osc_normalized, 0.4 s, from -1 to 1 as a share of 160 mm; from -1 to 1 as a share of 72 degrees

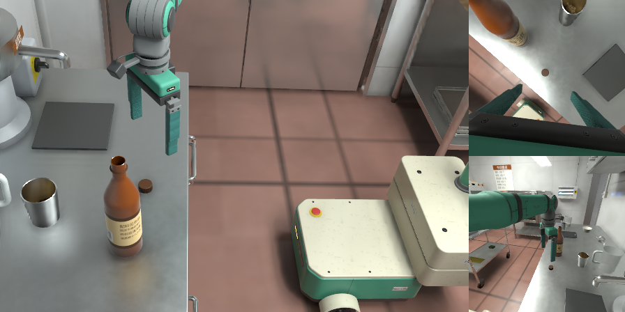R 630 286 155, 1 0 -100, 58 -82 0, 127. Camera 572 1149 911, -10 -72 -69, -99 6 8

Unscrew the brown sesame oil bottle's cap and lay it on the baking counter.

[-0.054, -0.078, 0.139, 0.000, 0.000, 0.000, -1.00]
